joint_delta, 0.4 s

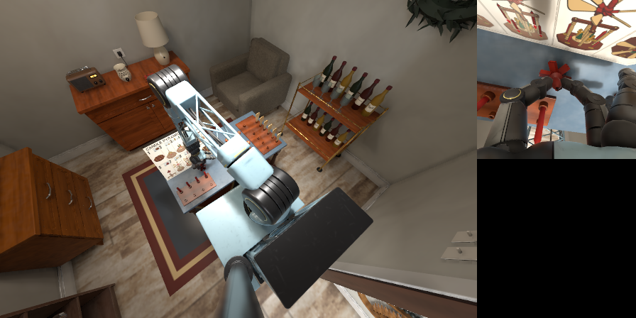R joints -10 70 -1 104 6 6 82, 622 86 51, -1 -1 -100, 20 -98 1, 10, tips 0 -18 175, 30 115 165, 0 16 177, -30 114 166. Torso joints 756. Camera -6 166 1150, 40 -28 -87, -57 -82 0

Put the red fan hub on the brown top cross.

R524455502535470510458490t500525487i500487509m500462478r500494504
